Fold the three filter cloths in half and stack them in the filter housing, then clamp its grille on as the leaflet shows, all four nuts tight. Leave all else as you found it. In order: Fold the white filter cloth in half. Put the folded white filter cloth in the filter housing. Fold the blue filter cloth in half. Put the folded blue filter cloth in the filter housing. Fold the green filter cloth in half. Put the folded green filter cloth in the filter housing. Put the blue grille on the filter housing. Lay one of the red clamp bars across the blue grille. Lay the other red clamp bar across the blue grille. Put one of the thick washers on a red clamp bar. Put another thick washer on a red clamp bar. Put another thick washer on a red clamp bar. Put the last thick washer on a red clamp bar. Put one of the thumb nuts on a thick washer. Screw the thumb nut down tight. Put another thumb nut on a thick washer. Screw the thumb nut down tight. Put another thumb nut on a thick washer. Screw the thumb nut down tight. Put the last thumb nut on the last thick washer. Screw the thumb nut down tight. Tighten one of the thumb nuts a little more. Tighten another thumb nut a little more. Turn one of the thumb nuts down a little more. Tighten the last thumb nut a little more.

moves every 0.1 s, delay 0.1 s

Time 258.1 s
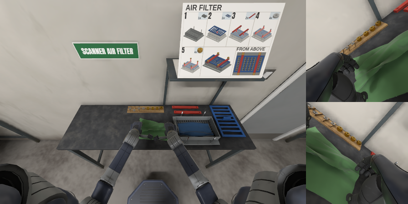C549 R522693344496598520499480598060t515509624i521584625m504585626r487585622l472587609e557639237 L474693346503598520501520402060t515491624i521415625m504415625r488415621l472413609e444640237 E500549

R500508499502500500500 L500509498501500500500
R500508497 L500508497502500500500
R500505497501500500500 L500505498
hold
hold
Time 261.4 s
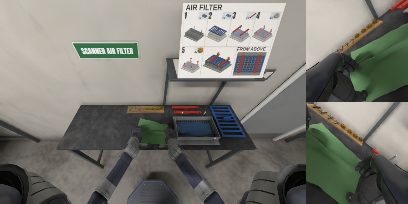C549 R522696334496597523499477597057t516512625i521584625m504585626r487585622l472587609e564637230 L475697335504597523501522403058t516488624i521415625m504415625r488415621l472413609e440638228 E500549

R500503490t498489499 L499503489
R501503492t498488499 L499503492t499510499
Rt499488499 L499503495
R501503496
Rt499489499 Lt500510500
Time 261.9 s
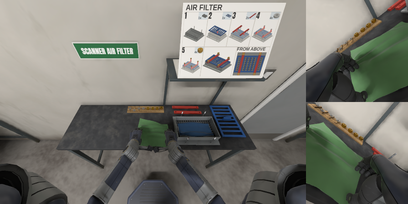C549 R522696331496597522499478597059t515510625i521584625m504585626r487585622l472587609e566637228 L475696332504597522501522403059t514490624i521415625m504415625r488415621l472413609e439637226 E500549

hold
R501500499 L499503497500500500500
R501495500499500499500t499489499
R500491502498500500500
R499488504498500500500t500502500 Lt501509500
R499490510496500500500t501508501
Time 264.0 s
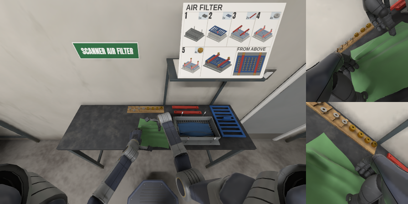C549 R507691355497599485499515599060t515509625i521585625m504585626r487585622l472587609e534635263 L475696332504597522501522403060t515491624i521415625m504415625r488415621l472413609e439637225 E500549

R485504504
R493507501 Lt501506500
R498508499
R500509499
R500509499
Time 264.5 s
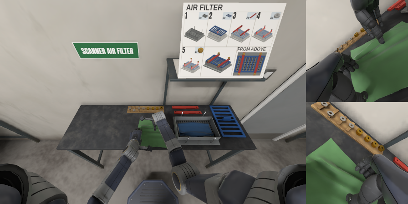C549 R501694357497599483499517599060t515509625i521585625m504585626r487585622l472587609e531634266 L475696332504597522501522403060t515490624i521415625m504415625r488415621l472413609e439637225 E500549

R499509499 Lt501506500
R499506499
hold
hold
hold
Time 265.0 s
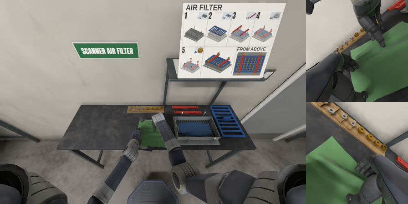C549 R501697357497599484499516599060t515509625i521584625m504584625r487585622l472587609e531634267 L475696332504597522501522403059t515490624i521415625m504415625r488415621l472413609e439637225 E500549

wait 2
Rm501501500
Lt502506501
R500502498
hold
Rm501502501
hold
Lt502507500
hold
R500502499i499500500m500502501
R500502502
R500502504 Lt502508499
R501501506m501504501
R501501507i500503500m501506501
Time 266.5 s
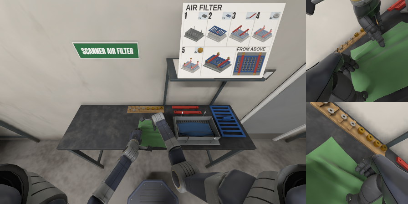C549 R501697358497599484499516599057t515509625i520582625m504581625r487585622l472587609e531633268 L475696332504597522501522403059t515489624i521415625m504415625r488415621l472413609e439637226 E500549

R501501508i501504500m500507501 Lt501508500
R501501507
R501501507i501505501m500508501 Lt501507500
R501502507m500508501
R501502508
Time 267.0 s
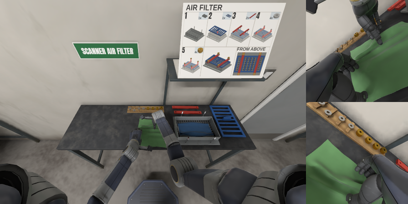C549 R501697362497599483499517599058t515509625i521583625m504582625r487585622l472587609e529631272 L475696332504597522501522403060t515490624i521415625m504415625r488415621l472413609e439637226 E500549

R501502508499500500500i500506500m500508501
R501502507
R501501507i500507499m499508501
R501502507
R501501507i501506499
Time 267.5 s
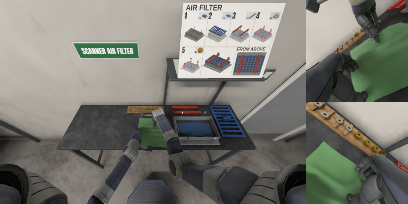C549 R501697367497599483499517599060t515509625i521585626m504584625r487585622l472587609e528628277 L475697332504597522501522403059t515490624i521415625m504415625r488415621l472413609e439637226 E500549

R501501507
R501501507i500502500
Ri500501500
hold
Ri500500501m500507501
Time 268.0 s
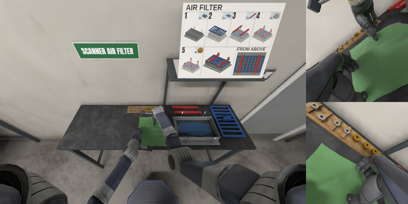C549 R501697370497598483499517599061t515509625i521587625m504585625r487585622l472587609e528627280 L475696332504597522501522403060t515490624i521415625m504415625r488415621l472413609e439637225 E500549

Lt501507501
R502500499t500505500i500495500m500498501r500495500l500495500 L500502498t500498501i500505500m500505500r500505500l500507500
R502496498i500491500m500496500 L500499499499500500500t500496500
R503491498500500501500i500491500m500495500r500495500l500496500 L500497500i500505500m500505500r500505500
R502487498501500501500t500504500i500495500m500494499r500496500l500497500 L500493501t500496500i500504500m500504500r500504500l500502500
R504488496t500502500i500499500m500498500r500495500l500495500 L500492501499500501500t500499500i500501500m501500500r500506500l500504500
R512491491502500500500t500499500i500499500m500499500r500498500l500498500 L500494503497500501500t500494500i500503500m500501500r500506500l500505500
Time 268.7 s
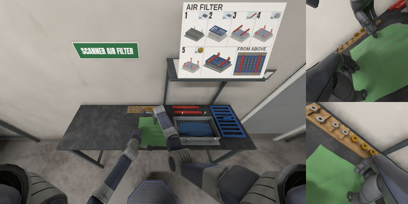C549 R501694369496599484499516599049t515514625i521577626m504580626r487579622l472581609e528628277 L475695332504598521501521402049t515486624i521421626m504421625r488421621l472420609e439637225 E500549

R520495488t500502500i500498500m500499500 L500496506497499500500t499500500i500501500r500501500l500500501
R522497487501500500500t500508499i500495499m500497499r500501500 L500497506496499500500t500495500i500504500m500502500r500497500l500497500
R523496487502500500500t500501500i500500499m500499500 L500498506496500500500t500501500i500500499
R523496487t500499500i500502500m500499500 L500498506496500500500i500499500
R522497487501500500500 L500497506496500500500
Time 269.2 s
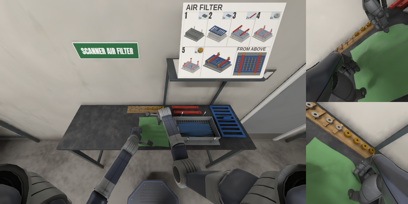C549 R512690363497599487499513599042t515519624i521575625m504578625r487577622l472579609e534634267 L474693335503599514501514401043t515482624i521424625m504423625r488423621l472421609e441639230 E500549

R522497487502500500500 L499497506496500500500
R519498486 L499498508496500500500
R512501486501500500500 L500500512494500500500
R505504485 L501500516493500500500
R502506485501499500500 L500501517493500500500
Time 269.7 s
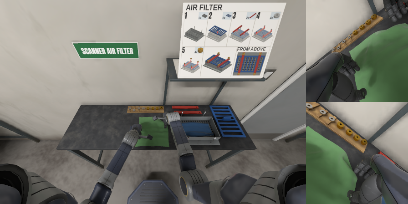C549 R521690357496599490499510599045t515517624i521577625m504577625r487577622l472579609e540638259 L474693340503600504501504400045t515484624i521423626m504423625r488422621l472421609e445640240 E500549

R501507485 L500501517493500500500
R502506485 L500501517492500500500
R502506486 L500502515493500500500
R501506492 L500504508
R500507497500501501500 L500505501
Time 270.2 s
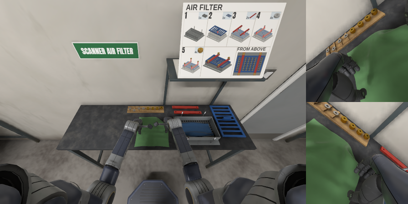C549 R522694349496599491498509600045t515517624i521577625m504577625r487577622l472579609e544639252 L474694349504600491501491400045t515484624i521423626m504423625r488422621l472421609e450639252 E500549

R500507499 L499506499500500499500
R500507498 L500507499
R500506498501500501500 L500507499
R500505499 L500506499501500499500
R501503499
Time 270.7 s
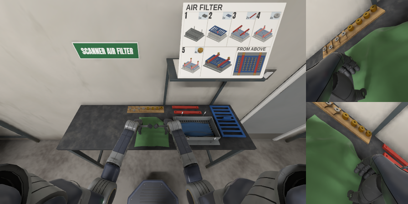C549 R522697349495599491499509600045t515517624i521577625m504577625r487577622l472579609e544639252 L474697349505599491501491400045t515484624i521423626m504423625r488422621l472421609e450639252 E500549

L500501499500500500500
L500501499m500499501
Lm500498501
hold
R500501499
Lm500497501
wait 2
L500502498m500497502
Lm500496502
Rm500500501
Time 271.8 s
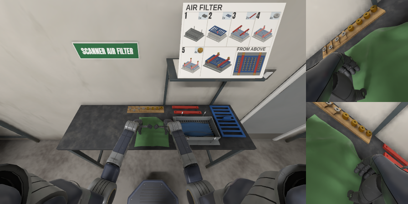C549 R522698350495600492499508600045t515517624i521577625m504577625r487577622l472579609e544639252 L474698350505600492501492400045t515484624i521423626m504424625r488422621l472421609e450639252 E500549

hold
R500502499499500500500 L500502499
Lm499495501
Rm500501501
R500502498 L500502498
R500501495 L500502495
R500502493 L499501493
